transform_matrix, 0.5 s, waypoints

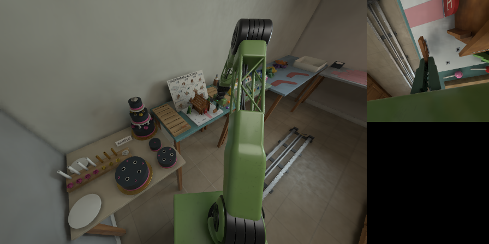R 866 -179 907, 0 0 -100, 85 53 0, 5. Base. Camera 21 189 1633, 70 -5 -71, -7 -100 0
matrix: -0.530 0.848 -0.002 0.866 0.848 0.530 0.001 -0.179 0.001 -0.001 -1.000 0.907; gripper: 0.005
base: 0.000 0.000 0.000

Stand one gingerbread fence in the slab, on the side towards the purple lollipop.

matrix: -0.530 0.848 0.000 0.866 0.848 0.530 -0.001 -0.178 -0.001 0.000 -1.000 0.899; gripper: 0.000
